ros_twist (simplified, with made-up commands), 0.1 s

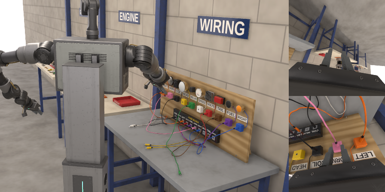R 764 -337 234, 38 -52 -77, 81 59 0, 24. L 383 487 137, 69 -18 -71, 26 97 0, 30. Base. Camera -1596 -483 865, 95 12 -27, 13 -99 3

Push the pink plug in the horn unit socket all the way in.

right_twist: {linear: {x: -0.003, y: 0.003, z: -0.065}, angular: {x: 0.00, y: 0.00, z: 0.00}}
right_gripper: {position: 0.024}
left_twist: {linear: {x: 0.000, y: 0.000, z: 0.000}, angular: {x: 0.00, y: 0.00, z: 0.00}}
left_gripper: {position: 0.030}
cmd_vel: {linear: {x: 0.000, y: 0.000}, angular: {z: 0.00}}
